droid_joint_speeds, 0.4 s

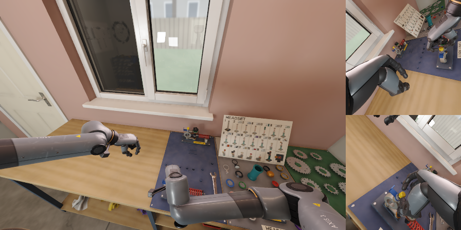R joints 50 33 -90 121 9 -83 94, 408 68 128, 2 2 -100, 97 22 2, 10, tips 17 27 107, 26 65 109, 6 44 72, -13 41 65. L joints 41 105 -61 135 85 -27 2, 469 267 232, 0 -1 -100, -73 68 -1, 3, tips 17 -32 123, 25 -60 125, 6 -44 75, -13 -40 66. Torso joints 762. Base. Camera 137 13 728, 81 12 -58, 15 -99 0

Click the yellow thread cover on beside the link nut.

[0.03, 0.00, 0.05, 0.05, 0.08, -0.07, -0.04, 0.89, 0.000, 0.000, 0.000, 0.000, 0.000, 0.000, 0.000, 0.000, 0.003, 0.000, 0.000, 0.003, 0.00, 0.00, 0.00, 0.00, 0.00, 0.00, 0.00, 0.96, 0.000, 0.000, 0.000, 0.000, 0.000, 0.000, 0.000, 0.000, 0.000, 0.000, 0.000, 0.000, 0.000, 0.000, 0.000, 0.000]
